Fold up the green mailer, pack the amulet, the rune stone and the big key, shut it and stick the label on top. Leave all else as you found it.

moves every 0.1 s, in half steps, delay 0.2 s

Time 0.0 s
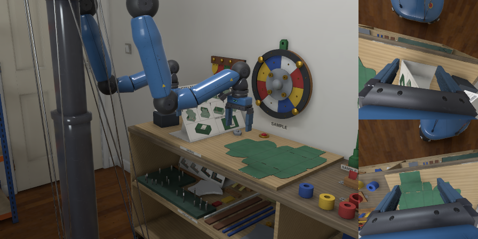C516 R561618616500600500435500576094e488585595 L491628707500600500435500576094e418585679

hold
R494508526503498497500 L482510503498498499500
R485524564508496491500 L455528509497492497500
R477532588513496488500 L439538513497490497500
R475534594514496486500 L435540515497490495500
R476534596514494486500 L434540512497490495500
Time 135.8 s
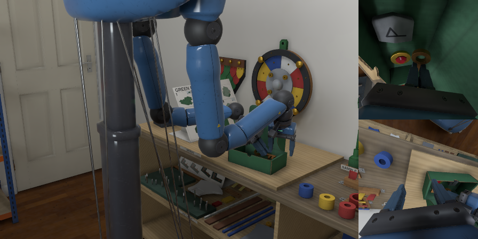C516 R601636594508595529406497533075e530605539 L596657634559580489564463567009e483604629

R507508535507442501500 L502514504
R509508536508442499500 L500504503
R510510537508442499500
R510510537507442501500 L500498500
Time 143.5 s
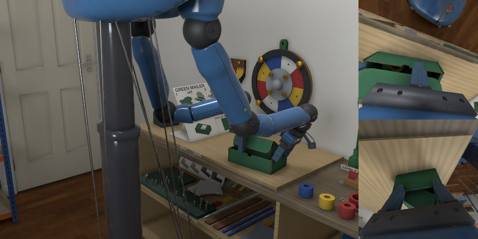C516 R606651615469590530431500427074e557594556 L568649628504600505427500568000e488603626

L507516504
L505516504
R498522499498498499460
R498502499498498499460 L505516504
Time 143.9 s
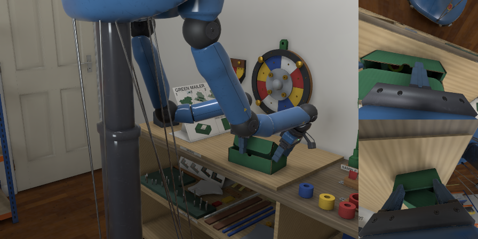C516 R606651615469590530431500427074e557594557 L569650629505600506427500568000e488603626

R498478499498498499460
R505458507507500498500
R512454510514500499460
R517456511517498499460
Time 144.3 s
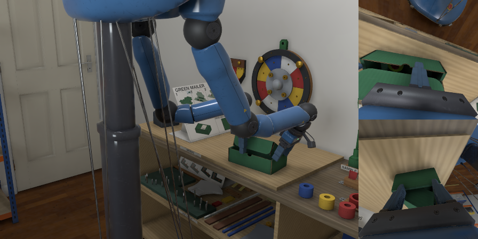C516 R605647615469590530432501427055e556595556 L569650629505600506427500568000e488603626

R518458513518498497466
R519458511518500497500
R517462511517500499500
R512478508
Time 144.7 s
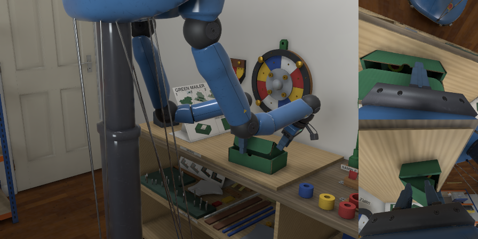C516 R608637617471586541432512427026e556595554 L569650629505600506427500568000e488603626

R506494502503500500500
hold
hold
R503504503
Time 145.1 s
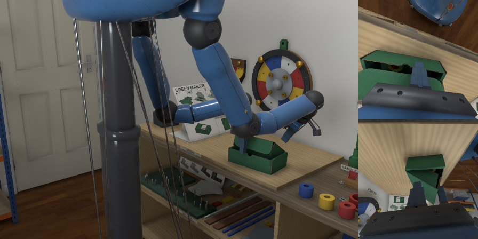C516 R610632618472584547432517428000e557595554 L569650629505600506427500568000e488603626

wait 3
R504504501
R506506502
hold
hold
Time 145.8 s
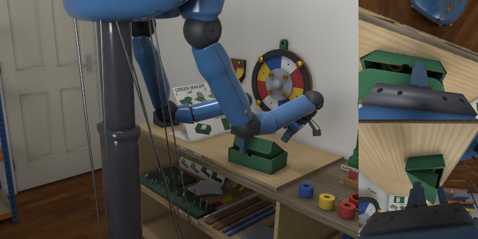C516 R610633619472584547432517428000e557595554 L569650629505600506427500568000e488603626

hold
R470498529
R439498553
R438512542
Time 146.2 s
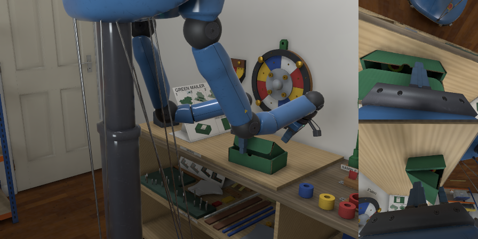C516 R607633621472584547432517428000e556596554 L569650629505600506427500568000e488603626

R453528518
R470540498502498501500
R483544489 L502514501
R488546487 L495500490501500498500
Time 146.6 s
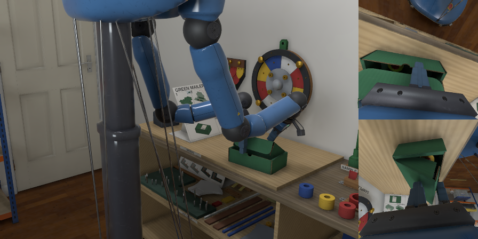C516 R596637626472584547433518428000e548599554 L569650629505600506427500568000e488603626

R494538492 L481482479503500497500
R497534495 L467460464508500491500
R497530497 L458450457513500488500
R497524497 L471466470509500492500
